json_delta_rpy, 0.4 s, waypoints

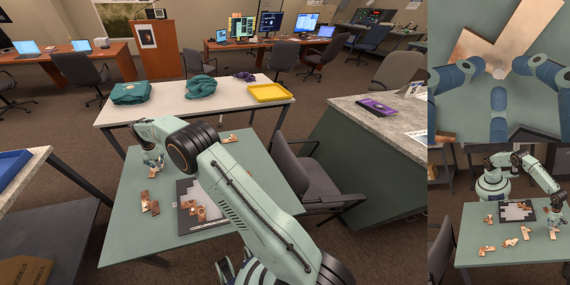R 569 291 39, 0 1 -100, -23 -97 -1, 31, tips 0 -23 146, 20 12 146, -20 12 146. Base. Camera 50 180 663, 65 -26 -71, -37 -93 0

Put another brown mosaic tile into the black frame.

{"arm": {"position": {"x": 0.0, "y": 0.0, "z": -6.0}, "rotation": {"roll": 0.0, "pitch": -0.1, "yaw": 0.0}, "grip": 0.19, "thumb": {"thumb_x": 0.0, "thumb_y": 3.1, "thumb_z": 0.4}, "index": {"index_x": -2.6, "index_y": -1.8, "index_z": 0.6}, "middle": {"middle_x": 2.6, "middle_y": -1.9, "middle_z": 0.6}}, "base": {"forward": 0.0, "left": 0.1, "turn_left": 0.0}}
